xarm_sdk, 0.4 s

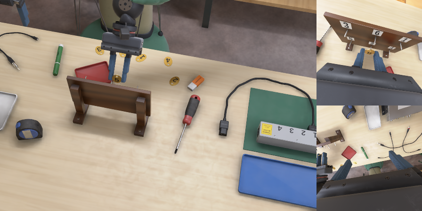R 737 -54 1178, 0 0 -100, 0 -100 0, 110. L 737 246 1005, 71 1 -70, 2 -100 0, 27. Camera 1435 515 2040, -52 -11 -85, -23 97 2
right.set_servo_cartesian([737.5, -53.5, 1178.3, 179.9, 0.1, 0.0])
right.set_gripper_position(850)
left.set_servo_cartesian([736.7, 245.9, 1005.4, 179.8, -45.4, 1.1])
left.set_gripper_position(211)

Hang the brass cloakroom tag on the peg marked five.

right.set_servo_cartesian([738.1, -53.2, 1177.9, 179.9, 0.0, 0.0])
left.set_servo_cartesian([733.6, 289.2, 971.1, 179.7, -45.2, 1.2])
left.set_gripper_position(176)
